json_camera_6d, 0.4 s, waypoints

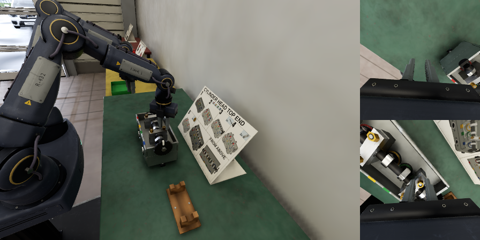R -73 29 747, -5 81 58, 96 21 -21, 21. L -282 -171 946, -5 81 58, 84 34 -42, 23. Base. Camera 629, 5 -81 -58
{"right": {"position": [-0.073, 0.029, 0.747], "rotation": [0.292, -0.543, 0.787, 0.955, 0.209, -0.210], "gripper": 0.021}, "left": {"position": [-0.282, -0.171, 0.946], "rotation": [0.538, -0.467, 0.702, 0.841, 0.344, -0.417], "gripper": 0.023}, "base": [0.000, 0.000, 0.000]}

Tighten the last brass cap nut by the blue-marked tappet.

{"right": {"position": [-0.073, 0.031, 0.747], "rotation": [0.002, -0.579, 0.815, 0.999, 0.043, 0.028], "gripper": 0.021}, "left": {"position": [-0.282, -0.171, 0.946], "rotation": [0.538, -0.467, 0.702, 0.841, 0.345, -0.416], "gripper": 0.023}, "base": [0.000, 0.000, 0.000]}
